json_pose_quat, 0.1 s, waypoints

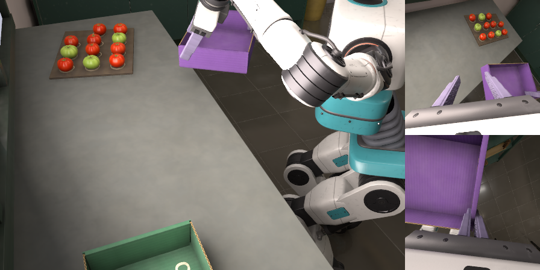R 404 -193 110, 0 0 -100, 10 -99 0, 9. L 482 219 225, 46 -32 -83, 10 -91 41, 75. Base. Camera 157 1084 673, 25 -73 -63, -95 -32 0
{"right": {"position": [0.404, -0.193, 0.110], "rotation": [0.001, -0.999, -0.052, 0.001], "gripper": 0.009}, "left": {"position": [0.482, 0.219, 0.225], "rotation": [0.192, 0.951, 0.098, 0.223], "gripper": 0.075}, "base": [0.000, 0.000, 0.000]}

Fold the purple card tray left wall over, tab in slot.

{"right": {"rotation": [-0.001, -0.999, -0.054, 0.001], "gripper": 0.000}, "left": {"position": [0.482, 0.220, 0.225], "rotation": [0.193, 0.950, 0.098, 0.223]}, "base": [-0.001, 0.000, -0.029]}
